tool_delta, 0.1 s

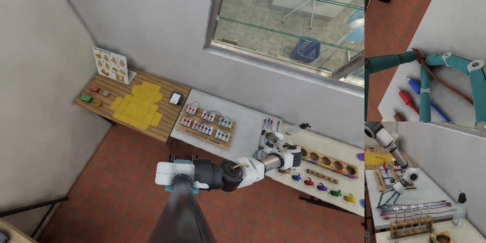R 650 1189 63, -28 73 -62, 31 68 66, 10, tips 0 -21 201, 6 4 199, -6 3 200. Base. Camera 1207, -1 93 36, 100 1 0

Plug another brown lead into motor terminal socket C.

R500500500500500500495t500506499i499500500m501500500
